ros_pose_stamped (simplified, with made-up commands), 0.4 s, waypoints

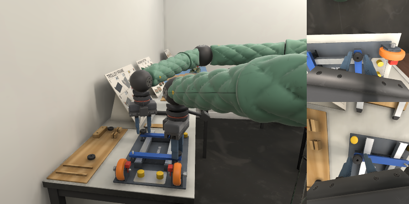R 852 75 853, 0 0 -100, -92 -38 0, 35. L 697 234 853, 0 0 -100, 25 97 0, 35. Base. Camera 645 860 1218, 19 -94 -29, -98 -19 -3
right_pose: {position: {x: 0.8516, y: 0.0746, z: 0.8527}, orientation: {x: 0.831, y: -0.556, z: 0.002, w: 0.001}}
right_gripper: {position: 0.0348}
left_pose: {position: {x: 0.6973, y: 0.2341, z: 0.8533}, orientation: {x: 0.125, y: 0.992, z: 0.000, w: 0.001}}
left_gripper: {position: 0.0347}
base: {forward: 0.0000, left: 0.0000, turn_left: 0.000}

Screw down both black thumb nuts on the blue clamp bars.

right_pose: {position: {x: 0.8522, y: 0.0749, z: 0.8529}, orientation: {x: 0.992, y: -0.124, z: 0.001, w: 0.001}}
left_pose: {position: {x: 0.6972, y: 0.2343, z: 0.8533}, orientation: {x: -0.333, y: 0.943, z: 0.000, w: 0.000}}
